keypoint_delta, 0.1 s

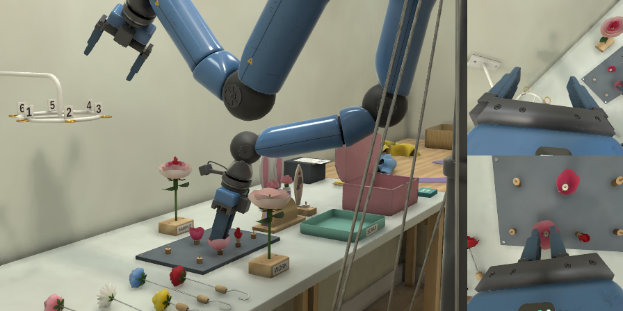R -34 459 1614, -28 95 12, 38 0 92, 22. L -267 51 1555, -51 72 47, 84 53 9, 94. Base. Camera 1296, 0 16 99, 100 0 0

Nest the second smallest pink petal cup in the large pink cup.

R500496500498501496501501504 L500500500 B500500500
